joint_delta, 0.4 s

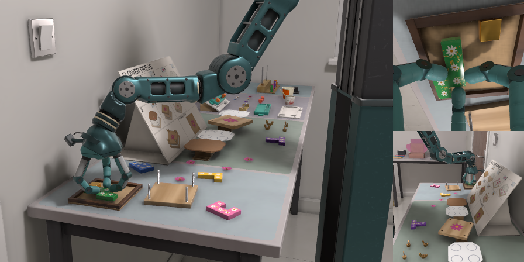R joints -17 24 67 17 -56 157, 542 175 22, -5 3 -100, -81 -59 3, 25, tips 0 -25 137, 15 9 137, -17 10 137. Torso joints 766. Base. Camera 342 1133 449, -1 -96 -28, -100 1 1

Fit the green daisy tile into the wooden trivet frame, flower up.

R497501479503521495485t500503499i498497498m502498499 B500500500
